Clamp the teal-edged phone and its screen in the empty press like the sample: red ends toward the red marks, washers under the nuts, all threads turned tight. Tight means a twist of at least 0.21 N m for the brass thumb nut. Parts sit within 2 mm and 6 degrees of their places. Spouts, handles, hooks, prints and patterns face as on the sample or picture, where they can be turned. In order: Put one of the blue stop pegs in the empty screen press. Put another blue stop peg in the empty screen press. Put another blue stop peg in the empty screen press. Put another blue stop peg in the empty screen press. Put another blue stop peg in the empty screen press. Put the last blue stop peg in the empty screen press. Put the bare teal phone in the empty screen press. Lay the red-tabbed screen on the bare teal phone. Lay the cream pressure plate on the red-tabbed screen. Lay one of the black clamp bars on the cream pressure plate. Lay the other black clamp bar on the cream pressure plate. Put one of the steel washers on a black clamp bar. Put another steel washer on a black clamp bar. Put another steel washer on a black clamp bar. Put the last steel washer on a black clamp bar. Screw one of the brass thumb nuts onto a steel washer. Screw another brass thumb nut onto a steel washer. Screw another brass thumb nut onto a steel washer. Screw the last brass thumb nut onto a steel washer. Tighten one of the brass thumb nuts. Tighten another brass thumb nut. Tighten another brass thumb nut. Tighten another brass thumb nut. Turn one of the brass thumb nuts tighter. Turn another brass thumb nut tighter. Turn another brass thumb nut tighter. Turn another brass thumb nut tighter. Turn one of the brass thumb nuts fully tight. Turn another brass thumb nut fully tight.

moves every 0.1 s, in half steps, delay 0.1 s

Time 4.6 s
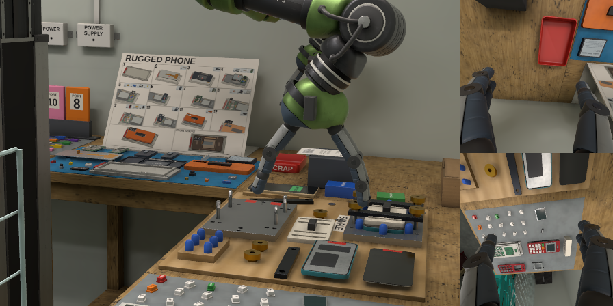C512 R530564497500600500596500473126t500425646i512574647m488574647e474478529 L555564731500600500404500527126t500575645i512426647m488426647e495489691

R496498501 L498498498
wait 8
R498498498500498498500t500501500i500499500m500499500 L498498500502498498500t500499500i500501500m500501500
R511496496494494487500t500509500i500491500m500491500 L511494504506492489500t500491500i500509500m500509500
R526496497487486476500t500512500i500488500m500488500 L528492507512482476500t500488500i500512500m500512500
R527492513482472471500t500511500i500489500m500489500 L539488503514464463500t500489500i500511500m500511500
R517488536481456471500t500510499i500490499m500490499 L541484493514446453500t500489500i500511500m500511500
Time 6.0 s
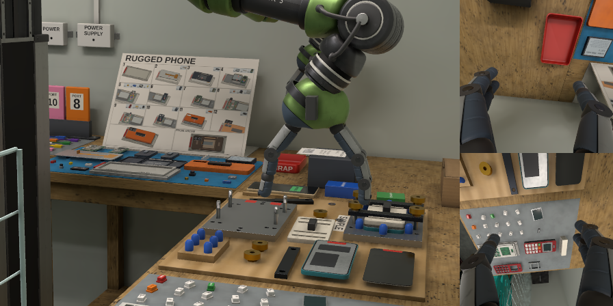C512 R532564496503600498597497475122t500430646i512568647m488568647e472482530 L556564732503600502403502525122t500570646i512431647m488431647e494490690

R495482564478438478500t500511500i500489500m500489500 L530478472506428452500t500489500i500511500m500511500
R475480588479426484500t500511500i500489500m500489500 L514474453494416454500t500489500i500511500m500511500
R456478606480420491500t500512500i500488500m500488500 L497470438482410457500t500489500i500511500m500511500
R442478616482416499500t500511500i500489500m500489500 L485470428472408460500t500489498i500511497m500511497
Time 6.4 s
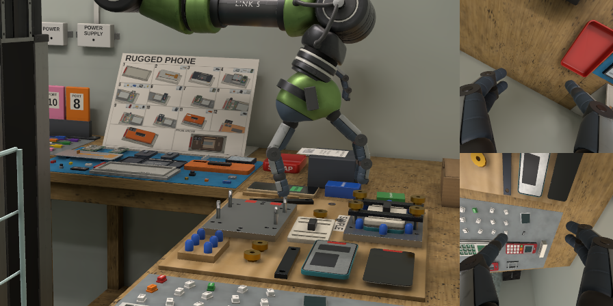C512 R534561505522597490597479509091t500445646i512553647m488553647e458495542 L564561729528595514405530488091t500555646i512447647m488447647e486495687

R431478622485416507500t500511500i500489500m500489500 L471470418466408468500t500489494i500511493m500511493
R423478626486416511500t500511500i500488500m500488500 L459470410459408477500t500488489i500512488m500512488
R420480628488416512500t500512500i500488500m500488500 L446470402455408486500t500487485i500513486m500513486
R416480629488414512500t500512500i500488500m500488500 L433470398452410492500t500489489i500511490m500511490
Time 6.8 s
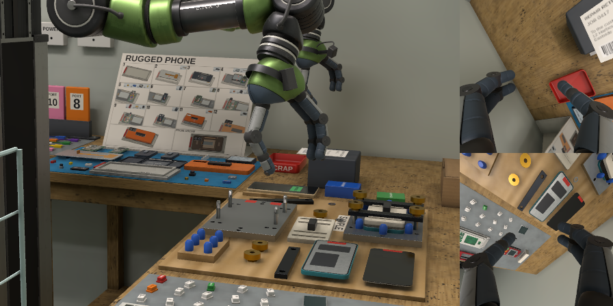C512 R526558522525596492585482550069t500457646i512542647m488542647e440505555 L562556718538591517429540442066t500543643i512459643m488459643e473503681

R411480628490414514500t500512500i500488500m500488500 L420470393451408501500t500489494i500511495m500511495
R405478627491414518500t500513500i500488500m500488500 L407470391453408509500t500498500i500501500m500501500
R403478625493414518500t500513500i500487500m500487500 L392470387455406518500t500494497i500504498m500504498
R400478624495414517500t500504499i500497499m500497499 L382472389458406526500t500496499i500504499m500504499
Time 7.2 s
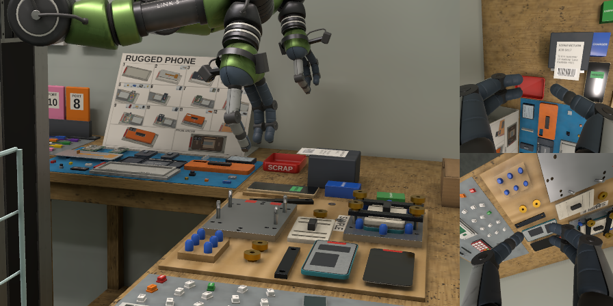C512 R510554547519598497546494589037t500473646i512527647m488527647e421508560 L549551699532594511478519404038t500528630i512473631m488473631e457507673

R400480620495414517500t500511496i500490497m500490497 L378474398465410533500t500493497i500505498m500505498
R401480615495416519500t500503499i500498499m500498499 L384476411474420537500t500490495i500508497m500508497
R409482602497424517500t500511497i500491498m500491498 L405482436484440533500t500498500i500501500m500501500
R420486586497434517500t500515494i500488496m500488496 L431488458490460526500t500495498i500505499m500505499
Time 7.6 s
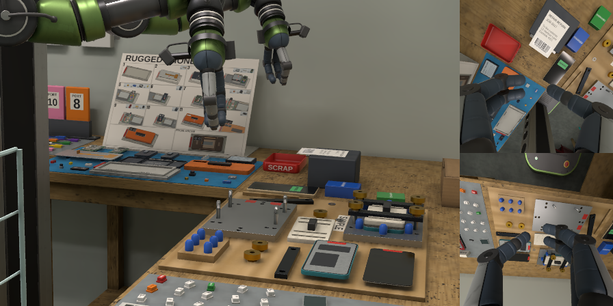C512 R493551568510600500498500600017t500483644i512517645m488517645e407509558 L529547681512599503529499404027t500522628i512478629m488478629e439509665

R438490562498452513500t500500501i500500501m500500501 L462494479495478515500t500504503i500498502m500498502
R458494540500468510500t500504499i500496499m500496499
R477496520501482506500t500489505i500507503m500507503
R490498510
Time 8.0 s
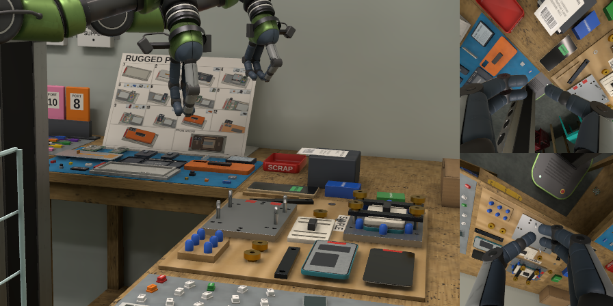C512 R481549580502600500466501594006t500489643i512512645m488512645e401508553 L520545676500600500546500411025t500522628i512479630m488479630e433508663

hold
Rt500497501
hold
hold
hold
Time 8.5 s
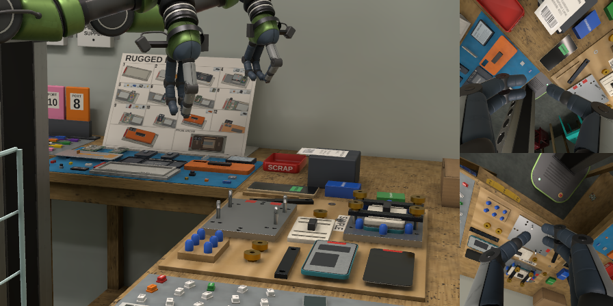C512 R480548581500600500463500593018t500482645i512517646m488517646e401508553 L520545676500600500546500411028t500523629i512478630m488478630e433508663

hold
L496498499
R496498501
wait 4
B502497500
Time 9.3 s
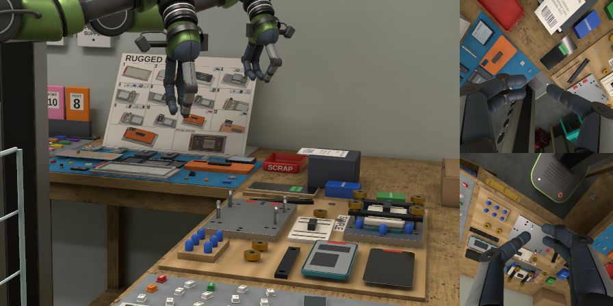C512 R480548581500600500463500593018t500482645i512517646m488517646e401508553 L520545675500600500546500411028t500523629i512478630m488478630e432508662

B509487501
B517473503
B524462504
B528457504
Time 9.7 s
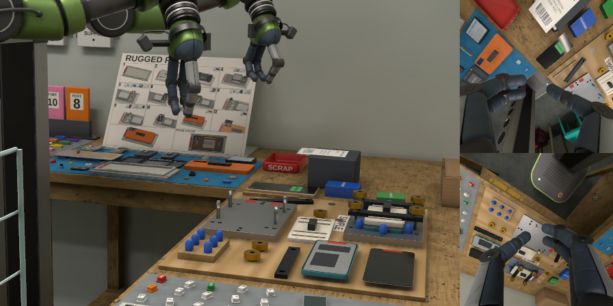C512 R482548575501600499462501593018t500482645i512517646m488517646e403508546 L521545669500600499546499411028t500523629i512478630m488478630e434508656

B529456504
B525462504
B518473503
B508487501
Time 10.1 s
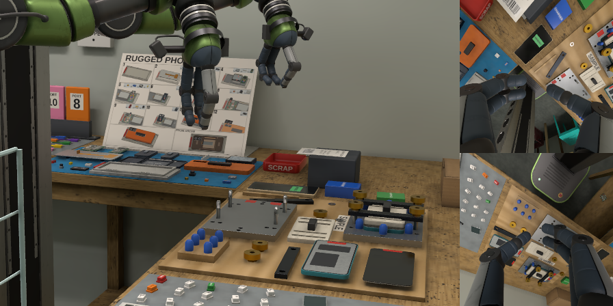C512 R490549551500600501461499592018t500482645i512517646m488517646e410508526 L528545646500600501547501412028t500523629i512478630m488478630e440508636

hold
L492500515
hold
hold
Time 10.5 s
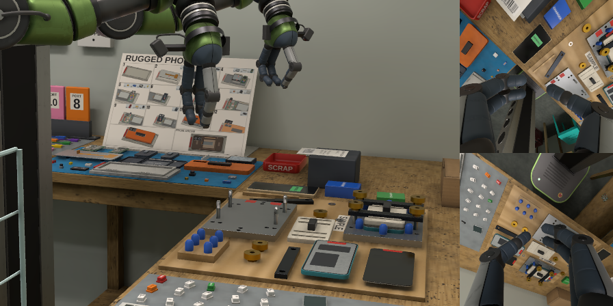C512 R490548553501600500461500592018t500482645i512517646m488517646e412508522 L527545648500600499547499412028t500523629i512478630m488478630e441508632

hold
hold
hold
hold
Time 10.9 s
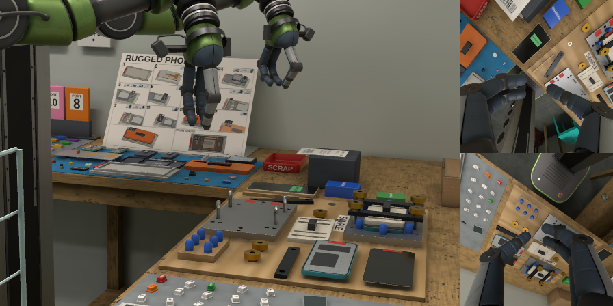C512 R490548551500600500461500592018t500482645i512517646m488517646e412508522 L528545646500600500547500412028t500523629i512478630m488478630e441508632

hold
hold
hold
hold
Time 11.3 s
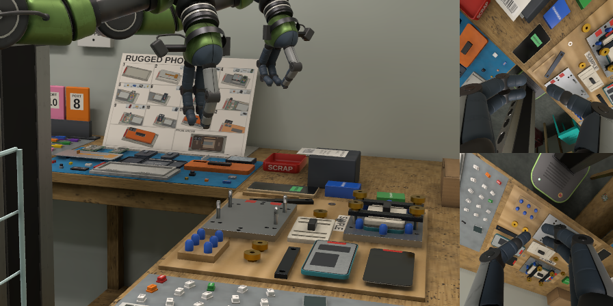C512 R490548552500600500461500592018t500482645i512517646m488517646e412508522 L528545647500600500547500412028t500523629i512478630m488478630e441508632

hold
R498504498 L498504498
R498516500e500518500 L498516500e500518500
R496534501e500536500 L496534501e500536500
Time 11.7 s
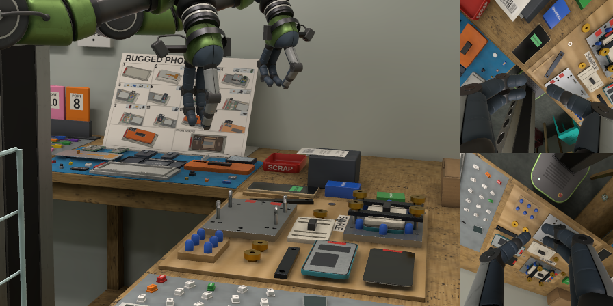C512 R490549552500600500461500592018t500482645i512517646m488517646e412508522 L528546647500600500547500412028t500523629i512478630m488478630e441508632

R498550500e500550500 L498550500e500550500
R498562500e498554498 L498562500e498554498
R498564500e498554498 L498564500e498554498
R498560498e498554498 L498558498e498554500
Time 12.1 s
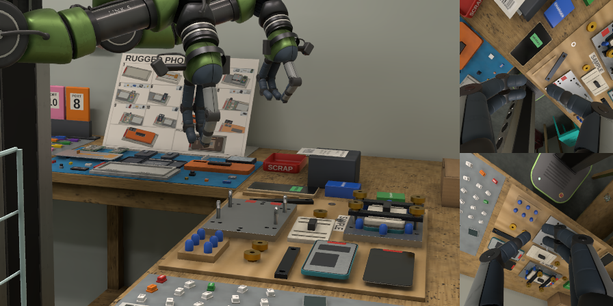C512 R490556552500600500461500592018t500482645i512517646m488517646e412515522 L528553647500600500547500412028t500523629i512478630m488478630e441515632

R498554498e500554500 L498552498e500554500
R498552498e500554500 L498550498e500554500
R498552500e500554500 L498550500e500554500
R498552500e500554500 L498552500e500554500
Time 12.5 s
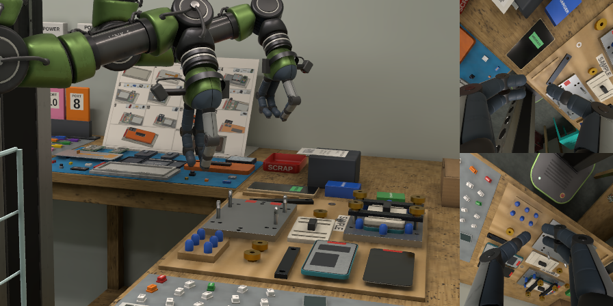C512 R490567552500600500461500592018t500482645i512517646m488517646e411524522 L528564647500600500547500412028t500523629i512478630m488478630e441524632

R498550500e500554500 L498552500e500554500
R498542500e502554502 L498544500e502554502
R498528500e502542502 L498528500e502542502
hold
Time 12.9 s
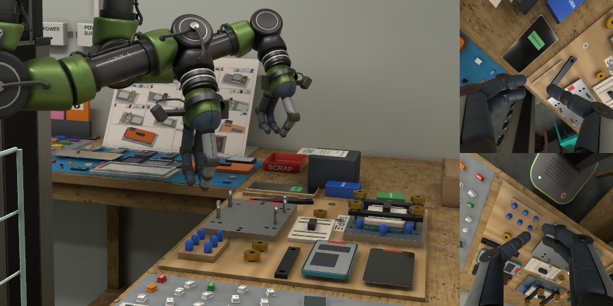C512 R490575552500600500461500592018t500482645i512517646m488517646e412533522 L528572647500600500547500412028t500523629i512478630m488478630e441533632

hold
hold
R498502498
R500512498
R503526495500502500500
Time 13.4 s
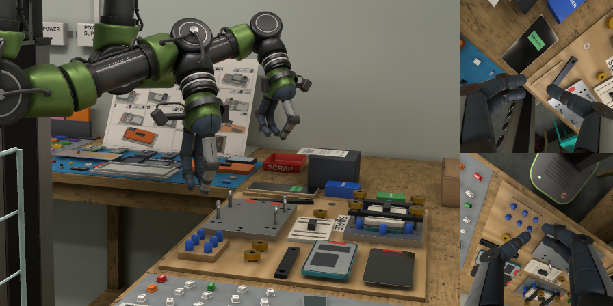C512 R490576552500600500461500592018t500482645i512517646m488517646e412536522 L528573647500600500547500412028t500523629i512478630m488478630e441536632

R503550495
R503568495
R500568498
R498554498
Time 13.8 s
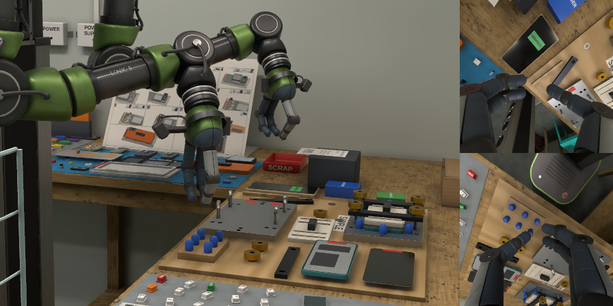C512 R491583551500600500462500592018t500482645i512517646m488517646e411536522 L528573647500600500547500412028t500523629i512478630m488478630e441536632

R498532498
hold
hold
hold
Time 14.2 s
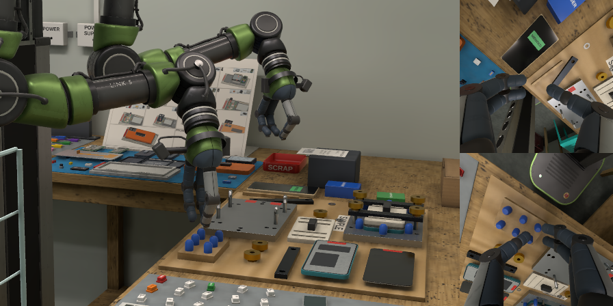C512 R491590551500600500462500593018t500482645i512517646m488517646e411536522 L528573647500600500547500412028t500523629i512478630m488478630e441536632

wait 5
R498506500
R498514502498500500500
R498526502
R500532500
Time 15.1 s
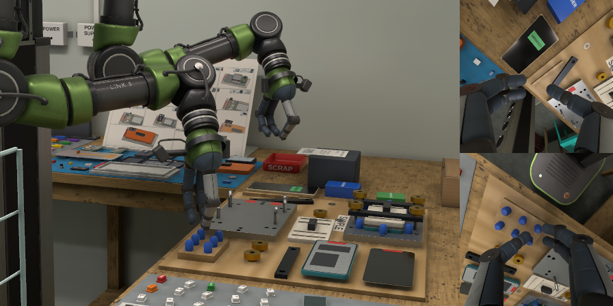C512 R491592551500600500462500593018t500482645i512517646m488517646e411536522 L528573647500600500547500412028t500523629i512478630m488478630e441536632

R498528500
R498522498t500504500i500497500m500497500
R498514500t500505500i500496500m500496500
Rt500505500
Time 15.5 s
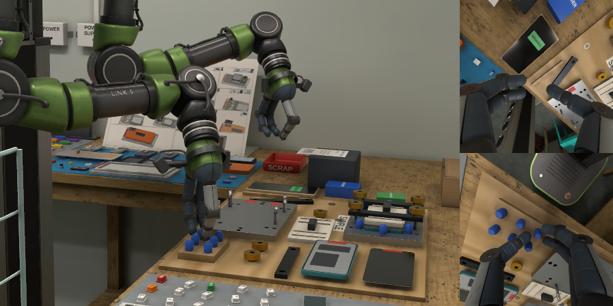C512 R491596551500600499462501593015t500484646i512516646m488516646e412536522 L528573647500600500547500412028t500523629i512478630m488478630e441536632

Rt500505500i500496500m500496500
Rt500505500i500496500m500496500
Rt500505500i500496500m500496500
Rt500501500i500501500m500496500
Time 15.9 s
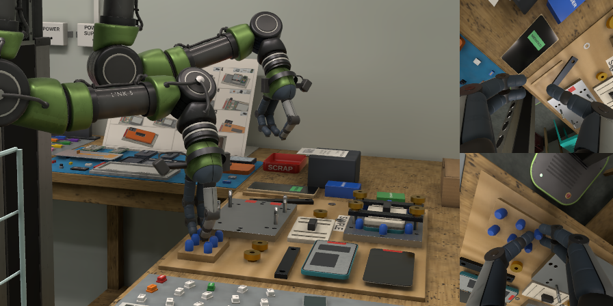C512 R491597551500600499462501593006t500488646i512512647m488511646e412536522 L528573647500600500547500412028t500523629i512478630m488478630e441536632

Ri500501500m500495500
Rt500500499m500495500
R498498500m500495500
R498486500t500504499i500498499m500498499
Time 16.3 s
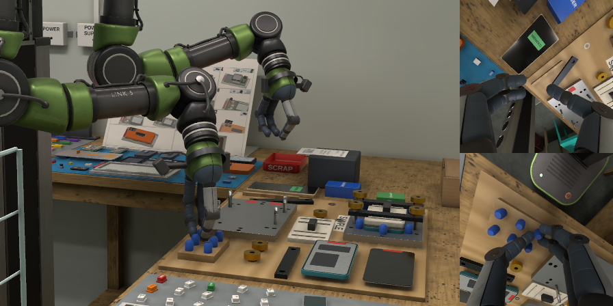C512 R491597551500600499462501593006t500488646i512513647m488508647e412536522 L528573647500600500547500412028t500523629i512478630m488478630e441536632

R500478502t500506498i500496499m500497498
R507472507t500505498i500497499m500499498
R524474522t500504499m500498499
R546476543t500503499i500497499
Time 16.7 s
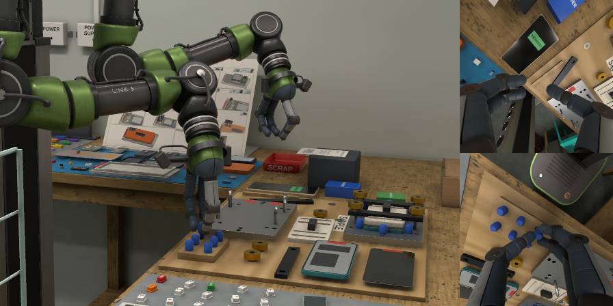C512 R492593552500600499462501593004t500490645i512513647m488508646e412536522 L528573647500600500547500412028t500523629i512478630m488478630e441536632

R565482560m500497499
R574488569
R567496564
R550504549
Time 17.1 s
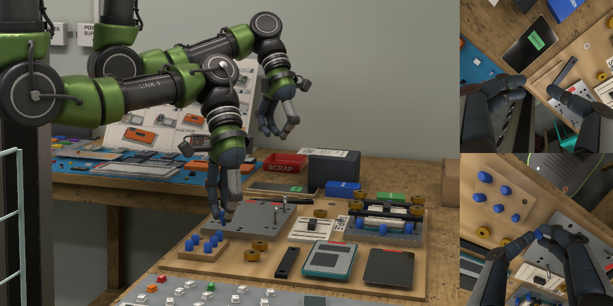C512 R503591562500600499462501593004t500490645i512513647m488508647e423537529 L528573647500600500547500412028t500523629i512478630m488478630e441536632

R529506530
R512504512
R503502504
hold
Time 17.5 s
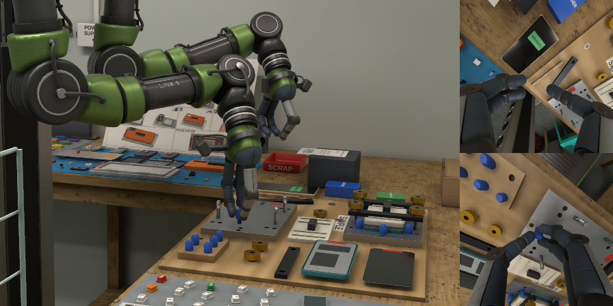C512 R508592567500600499462501593004t500490645i512513647m488508647e430536534 L528573647500600500547500412028t500523629i512478630m488478630e441536632

hold
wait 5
R498504498502500500500
R500510498
R500516498
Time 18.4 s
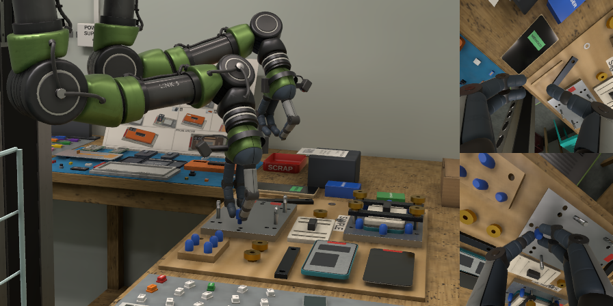C512 R508592567500600500462500593004t500490645i512513647m488508647e430536534 L528573647500600500547500412028t500523629i512478630m488478630e441536632

R498516498
R498516498
R498514498
R498510498
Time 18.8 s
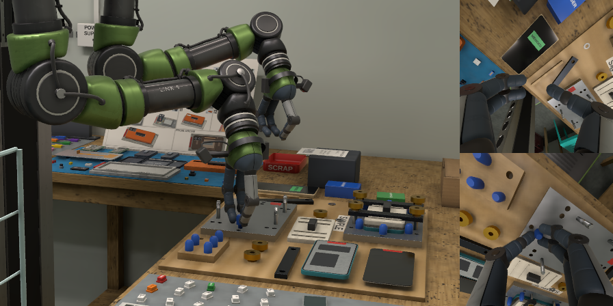C512 R508595567500600500462500593004t500490645i512513647m488508647e430536534 L528573647500600500547500412028t500523629i512478630m488478630e441536632

hold
hold
hold
Ri500496499m500498500
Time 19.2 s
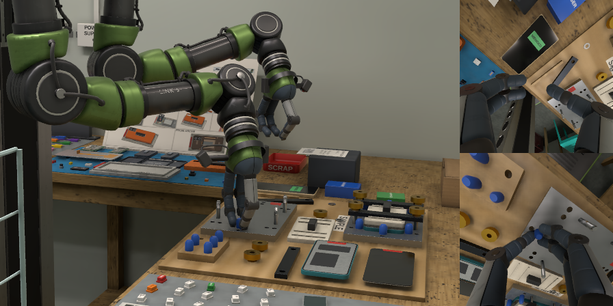C512 R508596567500600500462500593004t500490645i512513647m488508647e430536534 L528573647500600500547500412028t500523629i512478630m488478630e441536632

hold
Rt500502499i500498499m500499499
R498498500t500501500i500501500m500500499
Rt500498500i500502500m500502500
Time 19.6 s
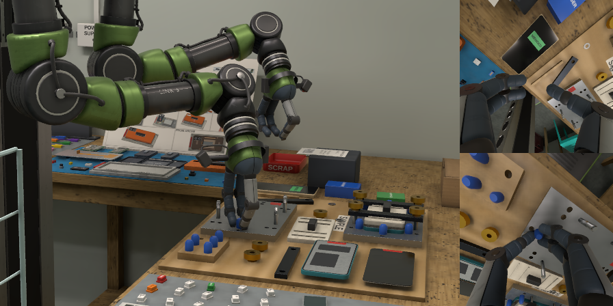C512 R508596567500600500462500593004t500490645i512512647m488508647e430536534 L528573647500600500547500412028t500523629i512478630m488478630e441536632

Rt500497500i500503500m500503500
R498496500t500496500i500504500m500504500
Rt500494500i500505500m500508500
R498490498i500503500m500506500
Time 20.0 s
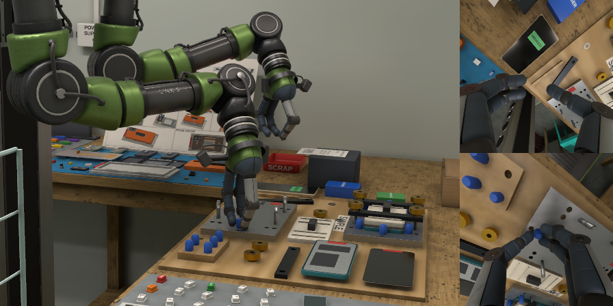C512 R508596567500600500462500593009t500487645i512515647m488511646e430536534 L528573647500600500547500412028t500523629i512478630m488478630e441536632

R498482498i500500499
R492472491500498500500i500499500
R482464479500494500500
R462466455500486500500
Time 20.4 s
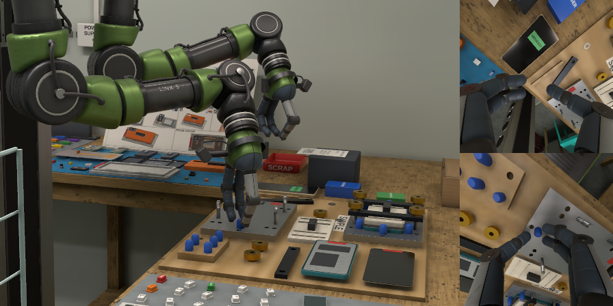C512 R508593566500600500462500592018t500482646i512517646m488516647e430536534 L528573647500600500547500412028t500523629i512478630m488478630e441536632

R440476429500478500500
R422488409500472500500
R417494402500468500500
R425498413500472500500
